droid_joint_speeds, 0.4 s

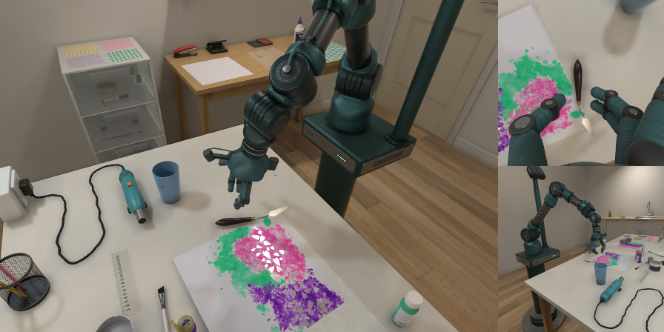R joints -27 37 97 17 38 125, 609 202 118, 21 -16 -96, -35 -93 8, 35, tips 0 -32 144, 35 102 130, 12 21 146, -12 21 146, -35 102 130. Camera 860 699 667, -39 -67 -63, -87 49 2

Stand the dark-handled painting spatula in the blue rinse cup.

[0.01, 0.05, 0.00, -0.01, -0.05, 0.01, 0.71, 0.000, 0.000, 0.002, 0.000, 0.002, -0.005, 0.000, 0.013, 0.002, 0.000, 0.013, 0.002, 0.000, 0.002, -0.005]
